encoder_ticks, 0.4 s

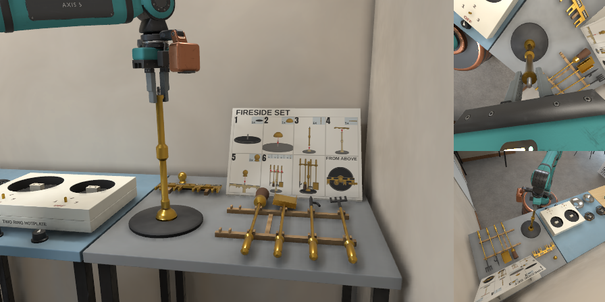R joints 39 9 76 0 95 77, 589 -430 338, 0 0 -100, 90 -44 0, 26. Base. Camera -295 -881 425, 93 29 -23, 29 -96 -2
2495,2148,2912,2050,3130,2920,26,0,0,2048

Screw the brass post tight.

2495,2148,2913,2051,3129,3550,21,0,0,2048
